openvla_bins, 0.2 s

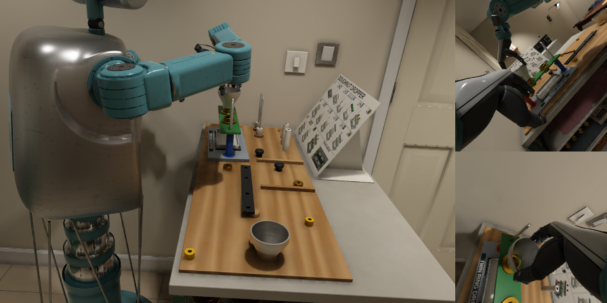R 5 -228 1306, -6 91 41, 49 -32 81, 76, tips 15 2 124, 21 93 126, 3 93 125. L -207 -193 1355, 35 89 28, -90 24 35, 54, tips 15 -12 125, 21 -81 126, 4 -82 125. Base. Camera 532, 7 -91 -41

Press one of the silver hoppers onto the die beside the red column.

128 130 128 128 127 130 164 128 128 128 128 128 128 128 128 128 128 128 128 128 128 128 145 128 128 128 128 128 128 128 128 128 128 128 128
